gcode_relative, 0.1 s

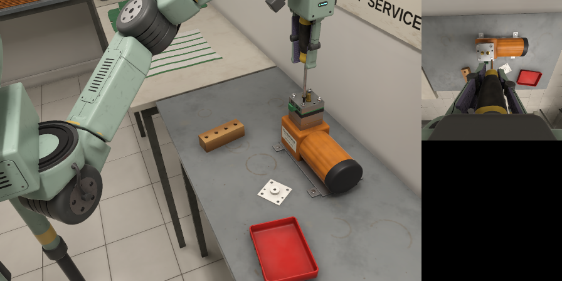R 758 48 280, -1 0 -100, -3 -100 0, 24. Base. Camera 375 -552 665, 19 74 -64, 93 -34 -11

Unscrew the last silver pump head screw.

G91 G1 X0.2 Y-0.2 Z0.5 A0.0 B0.0 C-12.9 S0.0
